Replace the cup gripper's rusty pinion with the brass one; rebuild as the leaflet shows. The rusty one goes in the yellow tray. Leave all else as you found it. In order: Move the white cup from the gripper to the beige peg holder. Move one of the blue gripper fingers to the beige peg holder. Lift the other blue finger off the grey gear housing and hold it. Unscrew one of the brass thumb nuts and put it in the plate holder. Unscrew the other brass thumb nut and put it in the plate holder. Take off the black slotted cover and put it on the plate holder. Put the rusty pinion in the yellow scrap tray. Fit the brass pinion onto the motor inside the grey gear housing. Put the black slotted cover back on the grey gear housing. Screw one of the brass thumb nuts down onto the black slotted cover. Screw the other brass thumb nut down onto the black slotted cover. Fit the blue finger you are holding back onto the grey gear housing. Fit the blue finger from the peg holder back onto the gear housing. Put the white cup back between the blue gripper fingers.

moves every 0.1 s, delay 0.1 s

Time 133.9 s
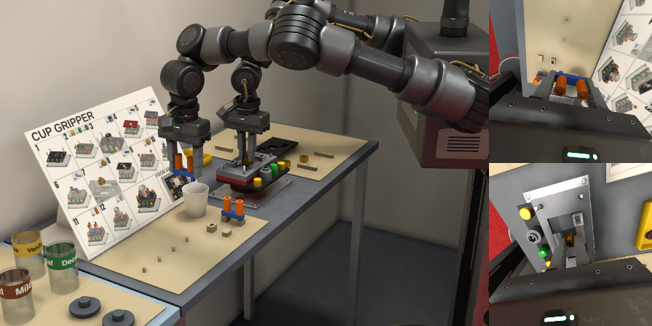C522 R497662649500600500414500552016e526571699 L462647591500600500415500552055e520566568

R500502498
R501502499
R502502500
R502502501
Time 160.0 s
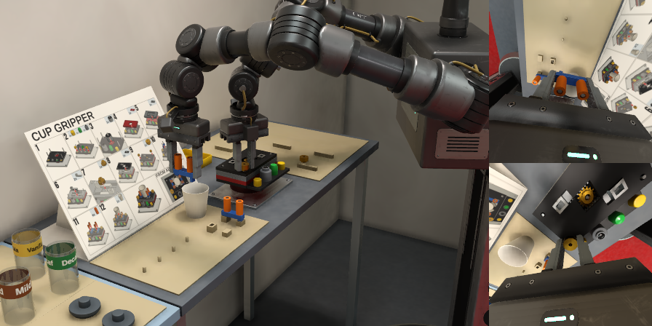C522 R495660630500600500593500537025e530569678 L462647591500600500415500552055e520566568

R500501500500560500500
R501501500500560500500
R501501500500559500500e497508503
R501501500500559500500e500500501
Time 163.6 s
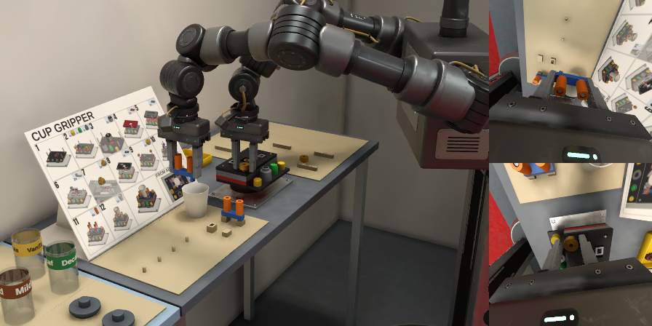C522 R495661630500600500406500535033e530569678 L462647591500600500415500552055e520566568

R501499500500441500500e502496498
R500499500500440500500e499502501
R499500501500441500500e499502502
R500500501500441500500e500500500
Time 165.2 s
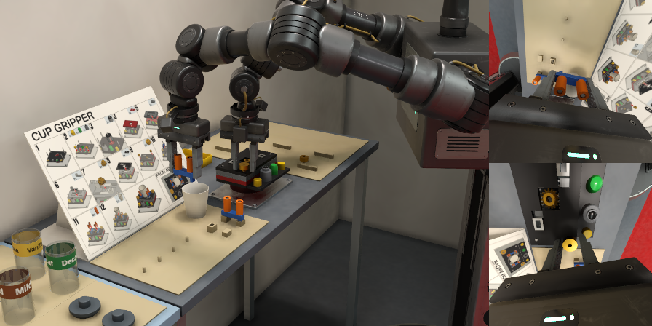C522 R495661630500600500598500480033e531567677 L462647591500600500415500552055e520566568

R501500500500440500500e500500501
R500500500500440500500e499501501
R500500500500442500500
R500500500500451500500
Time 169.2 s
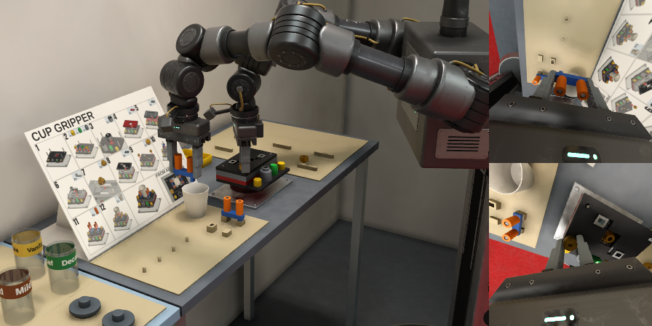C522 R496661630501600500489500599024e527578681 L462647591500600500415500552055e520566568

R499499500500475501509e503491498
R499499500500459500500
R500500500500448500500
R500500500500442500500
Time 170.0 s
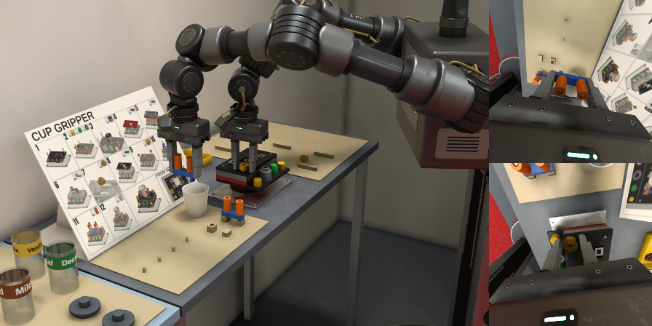C522 R495661630500600500406500534033e530570678 L462647591500600500415500552055e520566568

R500500501500440500500e504492498
R500500500500440500500e501499500
R500499500500439500500e499502501
R500499500500440500500e499501501
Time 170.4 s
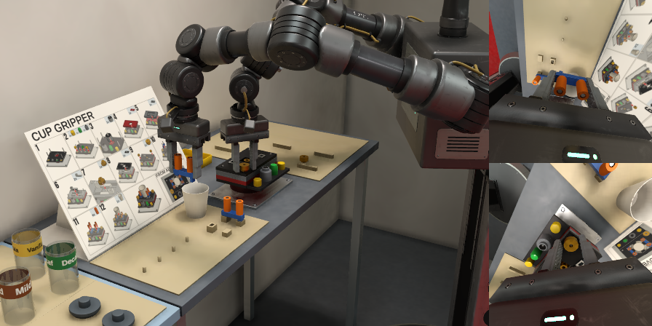C522 R495661630500600500411500455033e531567677 L462647591500600500415500552055e520566568

R500500500500440500500e500500501
R500500500500440500500e500500500
R500500500500439500500e501499500
R500499500500440500500e500499500
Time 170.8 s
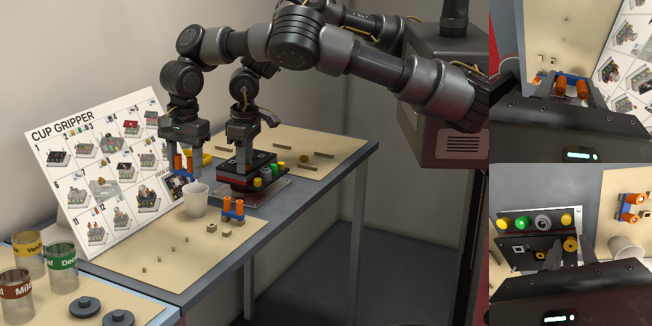C522 R495661630500600500472500404033e531567677 L462647591500600500415500552055e520566568

R500500500500441500500e500500501
R500500500500440500500e500499501
R500500500500440500500e501499500
R500500500500440500500e500500501
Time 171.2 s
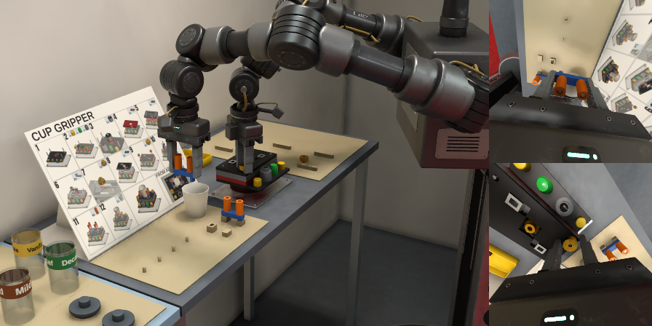C522 R495661630500600500552500415033e531567677 L462647591500600500415500552055e520566568

R500500500500441500500e500500501
R500499500500440500500e500499501
R501499500500439500500e501498500
R501500500500440500500e500500500
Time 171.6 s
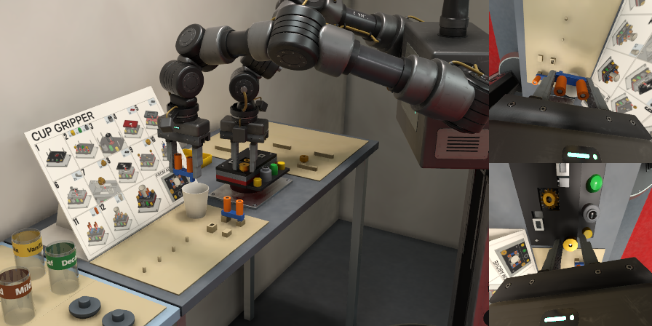C522 R495661630500600500598500480033e531567677 L462647591500600500415500552055e520566568

R500500500500440500500e499502501
R500500500500440500500
R500500500500442500500
R501500500500451500500
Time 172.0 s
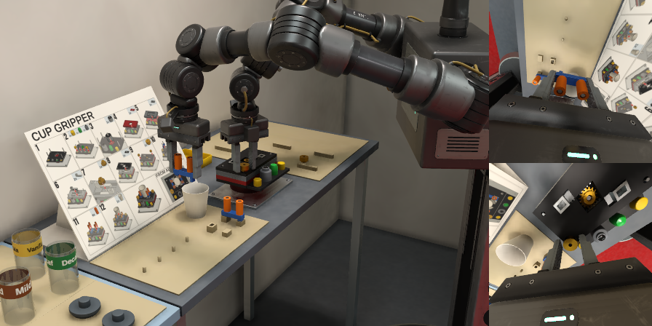C522 R495661630500600500581500558033e531566677 L462647591500600500415500552055e520566568

R501500500500466499481
R500499501500491500500
R500500501500516500500
R500500500500539500500
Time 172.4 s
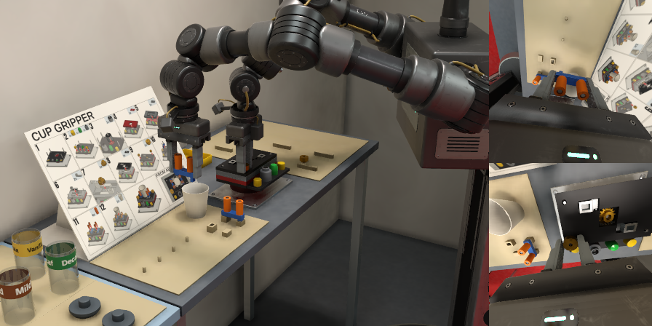C522 R496661630500600500546500589024e533563675 L462647591500600500415500552055e520566568

R500500500500553500500
R500500500500559500500
R500500501500560500500
R500500501500560500500
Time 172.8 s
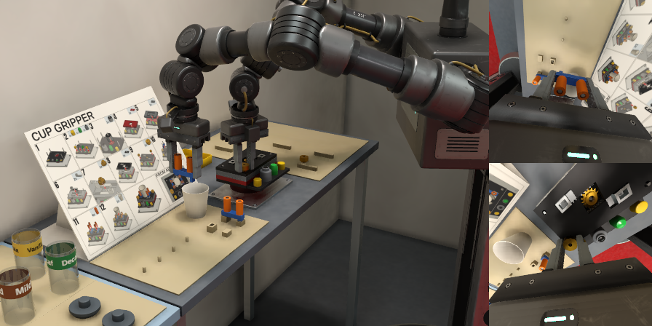C522 R495661630500600500589500545024e531567677 L462647591500600500415500552055e520566568

R500500501500560500500
R501500501500561500500
R501500501500560500500e496510504
R501500500500560500500e498506502
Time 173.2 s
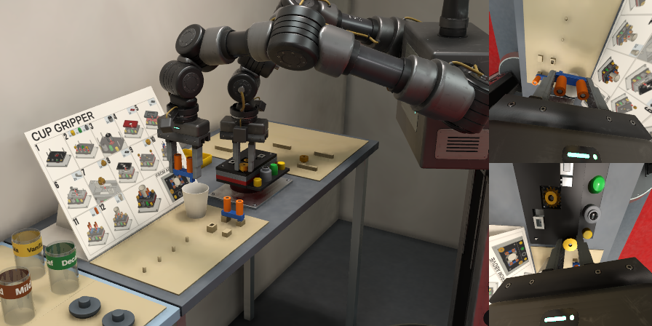C522 R495661630500600500593500464023e528573679 L462647590500600500415500552055e520566568

R501500500500560500500e499503501
R501500500500560500500e500500500
R501500500500559500500e500500501
R501500500500560500500e500500501
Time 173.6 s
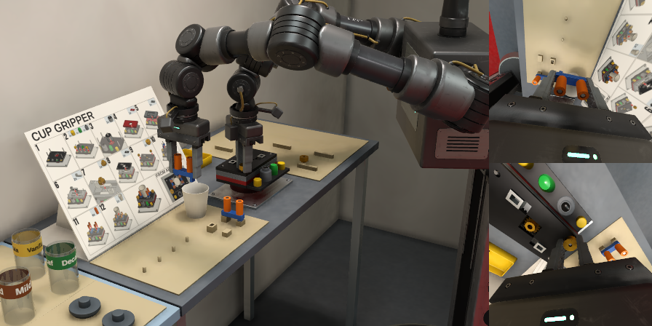C522 R495661630500600500537500407023e528575680 L462647591500600500415500552055e520566568

R501500500500560500500e501498500
R501500500500560500500e501498500
R501500500500560500500e500501501
R501500500500560500500e499502501
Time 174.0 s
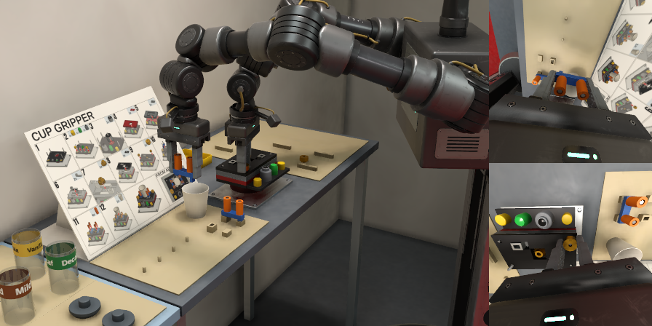C522 R495661630500600500458500409023e528574680 L462647591500600500415500552055e520566568

R501500500500560500500e500500500
R501500499500560500500e500500500
R501500499500559500500e500500500
R501500499500559500500e500500500
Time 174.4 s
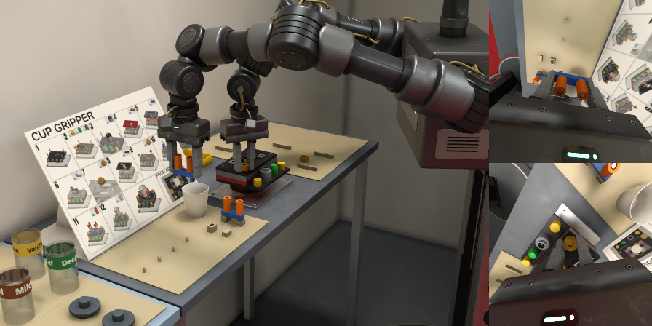C522 R495661630500600500405500470023e528575680 L462647591500600500415500552055e520566568

R501500499500560500500e500500499
R501500499500561500500e500500500
R500500499500560500500e500500500
R500500499500560500500e499503500
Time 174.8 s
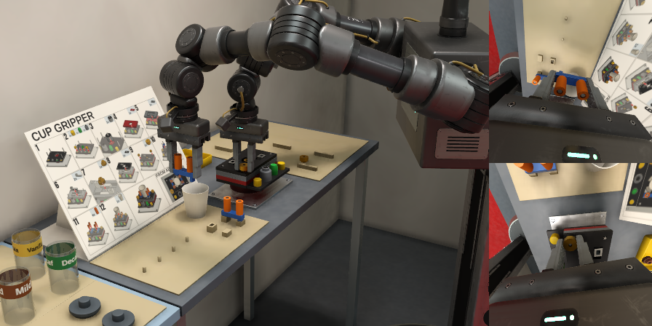C522 R495661630500600500413500549023e528575680 L462647591500600500415500552055e520566568

R500500499500558500500
R500500500500548500500e498506501
R500500500500537500500e500500499
R500500500500521500500
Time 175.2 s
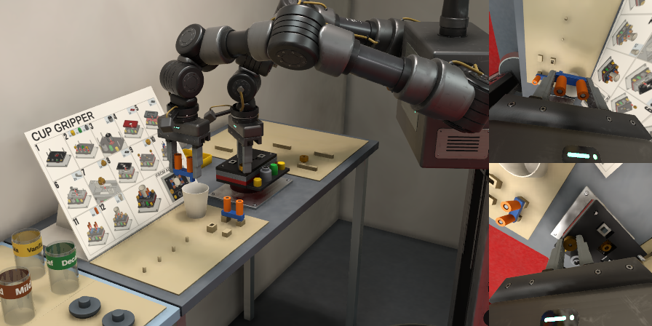C522 R495661630500600500471500596023e527577681 L462647591500600500415500552055e520566568

hold
hold
hold
R500500500500488500510
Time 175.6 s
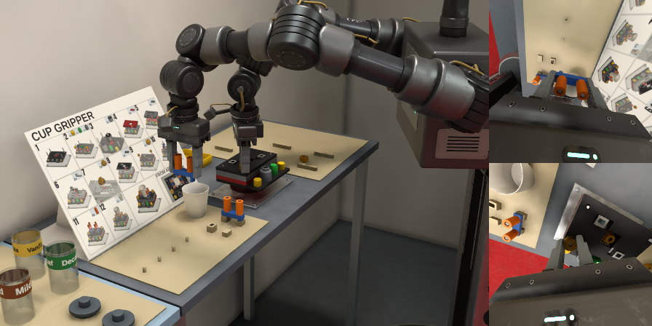C522 R495661630500600500489500599023e527576681 L462647591500600500415500552055e520566568

R500500500500475500500
R500500500500459500500
R500500500500448500500e505487494
R500499500500442500500
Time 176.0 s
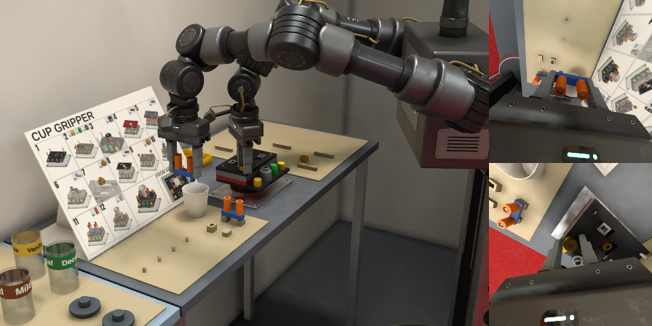C522 R495661630500600500460500592033e528575680 L462647591500600500415500552055e520566568

R501499500500440500500
R501499500500440500500e507484493
R500500500500440500500e505489495
R500500500500441500500e502496498
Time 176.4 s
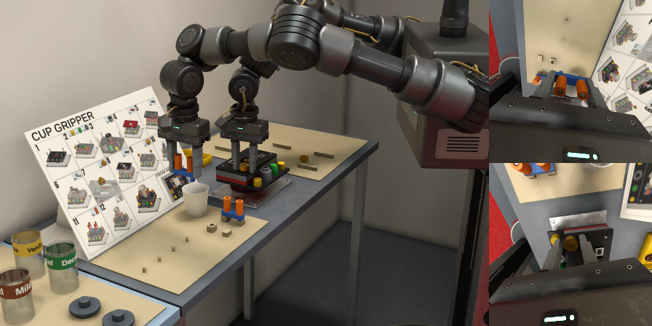C522 R495661630500600500406500534033e530569678 L462647591500600500415500552055e520566568

R501500500500441500500e501499500
R500500500500440500500e501499500
R500500500500440500500e501499500
R500500500500440500500e500500500
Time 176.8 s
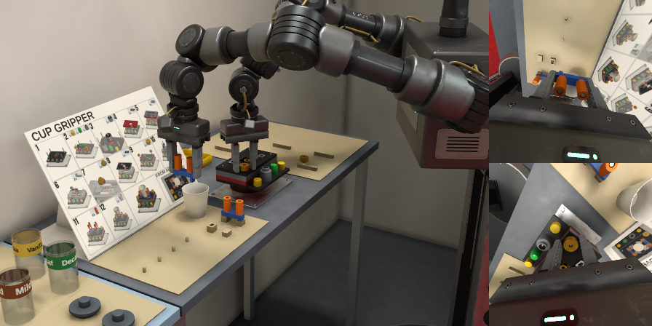C522 R495661630500600500411500455033e531567677 L462647591500600500415500552055e520566568

R500499500500440500500e500500500
R500499500500441500500e500500500
R500500500500440500500e500500501
R500500500500440500500e500500501
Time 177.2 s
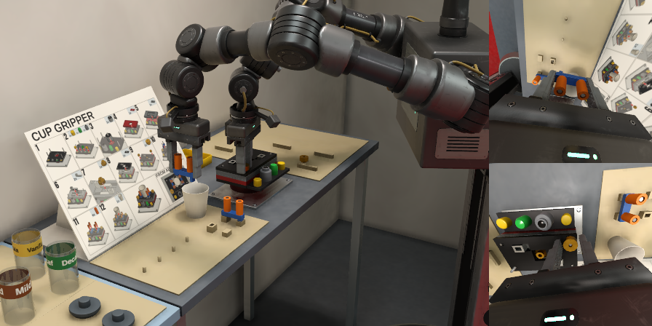C522 R495661630500600500472501404033e531567677 L462647591500600500415500552055e520566568

R500500500499439500500
R500500500499440500500e501498501
R500500500500440500500e500500501
R500499500500441500500e499502501
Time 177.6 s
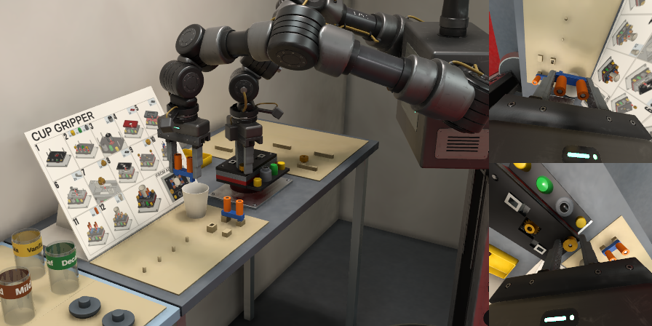C522 R495661630500600500553500415033e531566677 L462647591500600500415500552055e520566568

R500499500500440500500e499501501
R501500500500440500500e500501501
R500500500500439500500e500500501
R500500500500440500500e500500501
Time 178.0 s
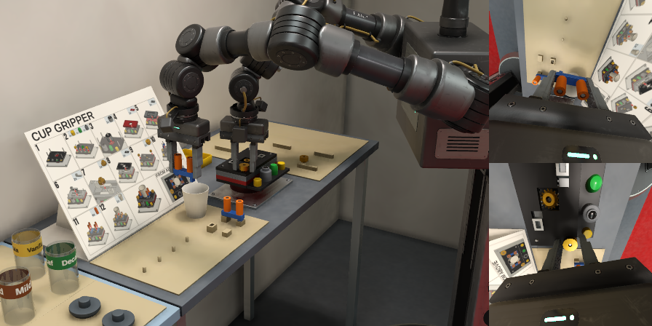C522 R495661630500600500598500480033e531567677 L462647591500600500415500552055e520566568

R500500500500440500500e500500501
R501500500500440500500
R500500500500442500500
R500499500500452500500
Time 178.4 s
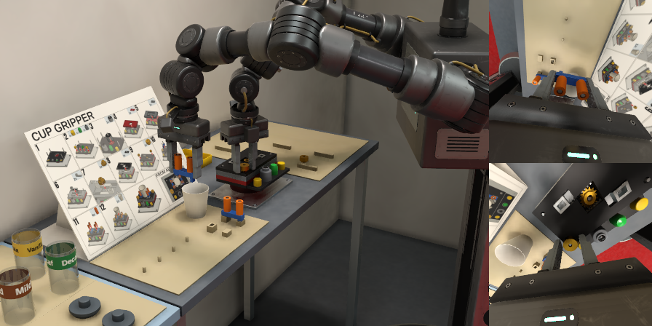C522 R495661630500600500581500558033e531567677 L462647591500600500415500552055e520566568

R501500500500465500481
R500499501500491500500
R500500501500516500500
R500500500500539500500
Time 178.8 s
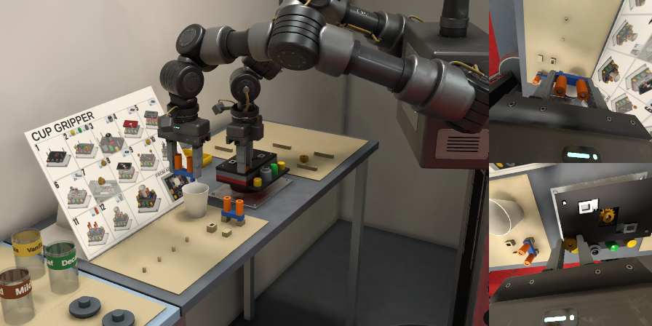C522 R495661630500600500545500589024e533563675 L462647591500600500415500552055e520566568

R500500500500552500500
R500500500500559500500
R500500500500561500500
R500500501500561500500
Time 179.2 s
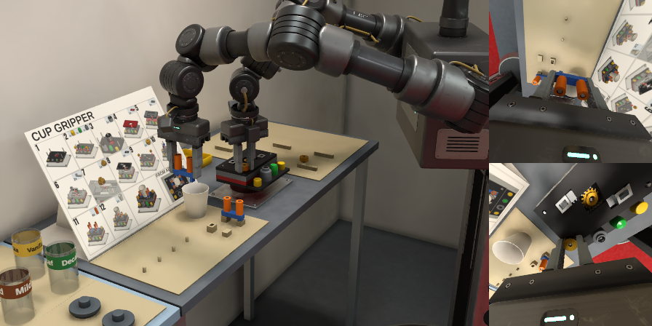C522 R495661630500600500589500545023e531567677 L462647591500600500415500552055e520566568

R500500501500560500500
R501500501500559500500
R501500501500560500500e496510505
R501500501500559500500e498505502
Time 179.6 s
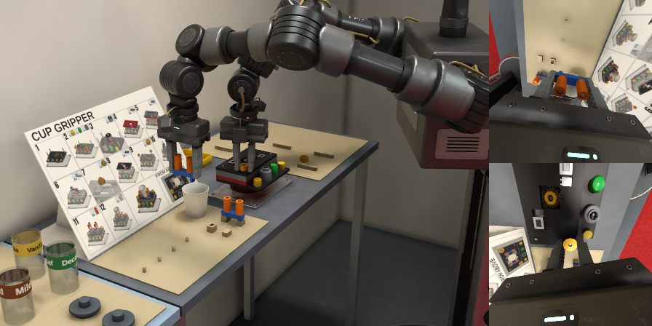C522 R495661630500600500589500455023e528574680 L462647590500600500415500552055e520566568

R501500501500560500500e499502501
R501500500500560500500e500500501
R501500500500559500500e500500500
R502500500500560500500e500500500
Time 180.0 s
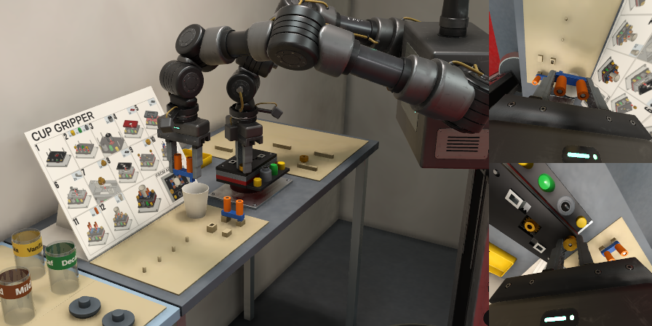C522 R495661630500600500527500404023e528575680 L462647591500600500415500552055e520566568

R502500500500559500500e500500500
R502500500500560500500e500500500
R502500500500560500500e500499499
R502500500501560500500e500501499
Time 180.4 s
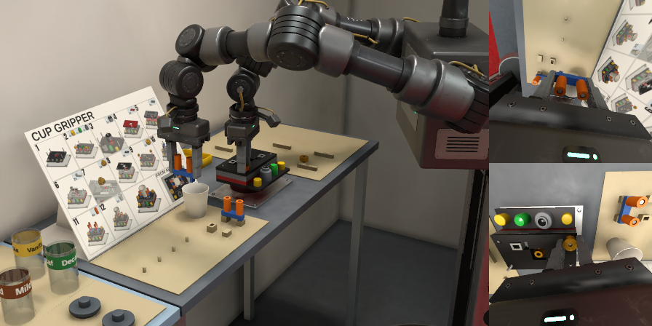C522 R495661630500600500458500409023e528575680 L462647591500600500415500552055e520566568

R501500499501560500500e501499498
R501500499500560500500e500500498
R501500499500560500500e500500499
R501500499500560500500e500501499
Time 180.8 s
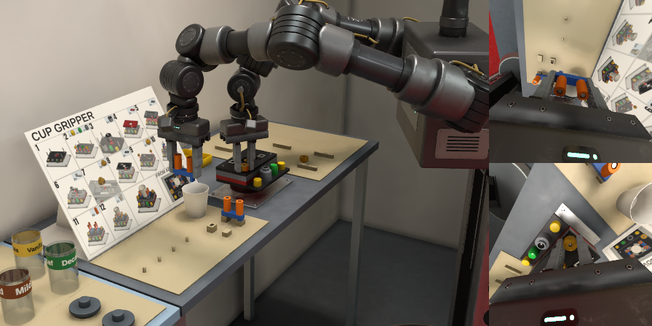C522 R495661630500600500405500470023e528575680 L462647591500600500415500552055e520566568

R501500499500559500500e500501499
R501500499500559500500e500501499
R500500499500560500500e501498499
R500500499500561500500
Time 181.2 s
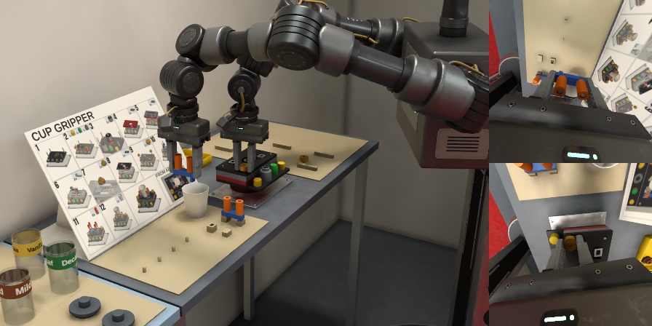C522 R495661630500600500413500549023e528575680 L462647591500600500415500552055e520566568

R500500499500559500500e499504501
R500500499500548500500e500501501
R500500499500536500500
R500500500500520500500
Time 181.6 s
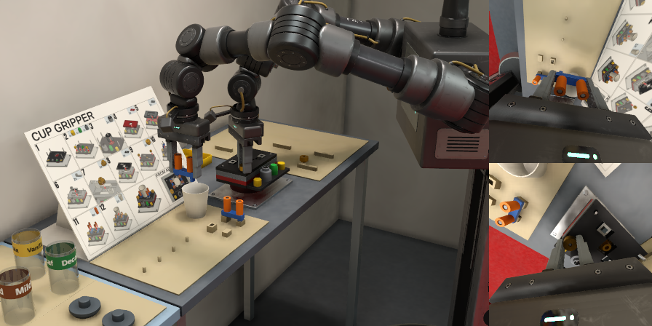C522 R495661630500600500472500596023e527576680 L462647591500600500415500552055e520566568

hold
hold
hold
R500500500500489500510
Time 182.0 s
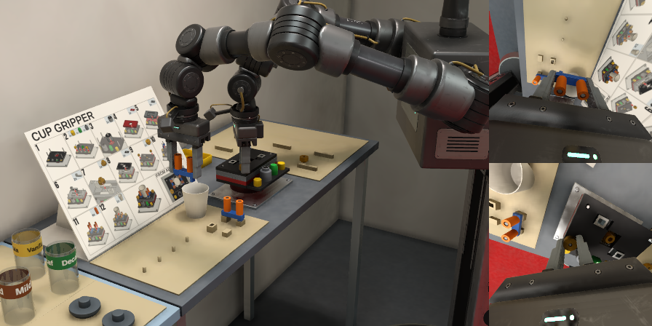C522 R496661630500600500489500599023e527577680 L462647591500600500415500552055e520566568

R500500500500475500500
R500500500500459500500
R500499500500448500500e505486497
R500499500500442500500
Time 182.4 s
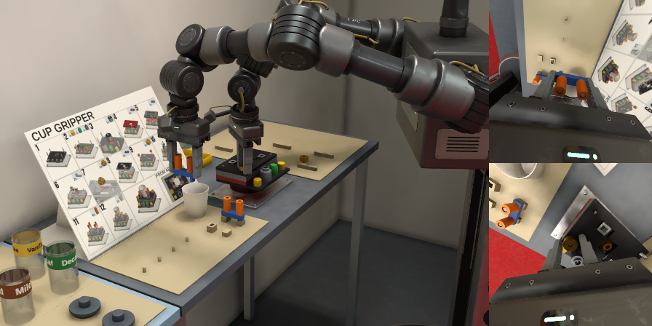C522 R495662630500600500460500592033e528575680 L462647591500600500415500552055e520566568

R500500500500440500500
R501500500500440500500e507484494
R500500500500440500500e506487495
R500499500500440500500e503493497
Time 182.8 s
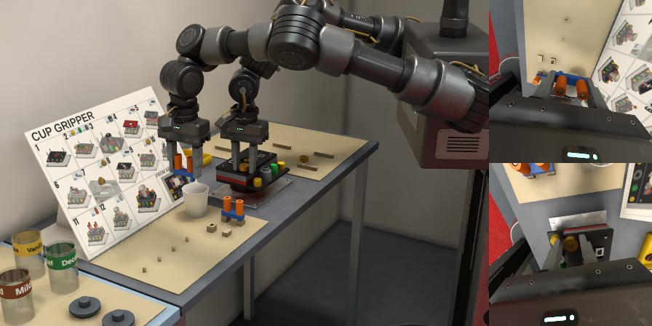C522 R495662630500600500406500535033e530569678 L462647591500600500415500552055e520566568

R500500500500440500500e501498499
R500500500500441500500e500500500
R501500500500440500500e500500500
R500499500500441500500e500500500
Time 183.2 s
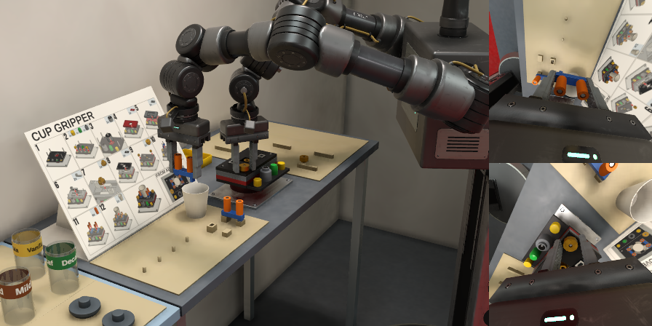C522 R495662630500600500411500454033e531567677 L462647591500600500415500552055e520566568

R500499500500440500500e500499500
R500500500500441500500e500500500
R501500500500440500500e500500500
R500500500500439500500e501499500
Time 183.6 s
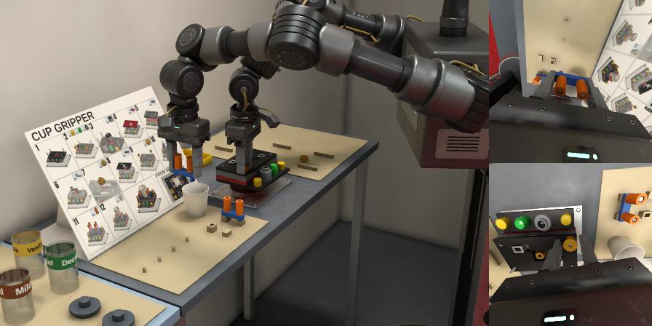C522 R495661630500600500472500404033e531567677 L462647591500600500415500552055e520566568

R500499500500439500500e501498500
R500500500500440500500e500500500
R500500500500441500500e499502502
R500500500500441500500e499502502
